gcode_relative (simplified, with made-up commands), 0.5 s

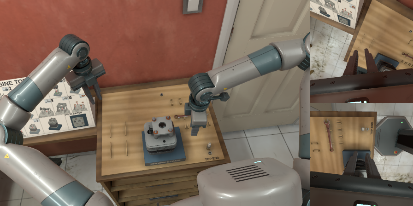R 436 -24 203, 0 0 -100, -99 14 0, 26. L 584 347 285, 0 0 -100, 54 -84 0, 22. Base. Camera -5 151 1017, 59 -4 -81, -12 -99 -4

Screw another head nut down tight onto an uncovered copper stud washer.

T1 G91 G1 X-17.6 Y-46.8 Z-76.7 A0.1 B-0.1 C49.0 S25.9
